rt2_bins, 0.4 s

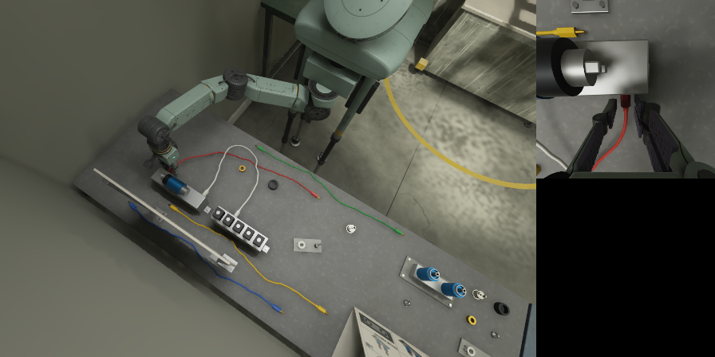R 785 -347 58, 10 -1 -100, -3 -100 1, 28. Base. Camera 941 140 968, -34 -14 -93, -54 84 7

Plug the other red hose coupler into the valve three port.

0 116 141 152 123 123 136 197 128 128 128
